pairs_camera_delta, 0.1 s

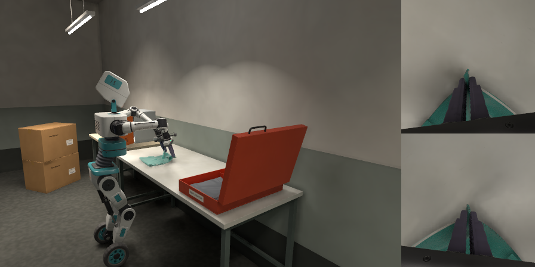R -252 205 2369, 28 90 33, -22 39 -89, 7. L -354 172 2554, 27 90 34, 94 -18 -29, 8. Base. Camera 1512, 1 -98 -19

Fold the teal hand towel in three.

R: position x=-5 y=-8 z=-5 rotation rx=+1.8 ry=+0.8 rz=-4.2 grip=-5 | L: position x=-5 y=-9 z=-6 rotation rx=+2.4 ry=+0.9 rz=-4.5 grip=+1 | base forward=+0 left=+0 turn_left=+0.0
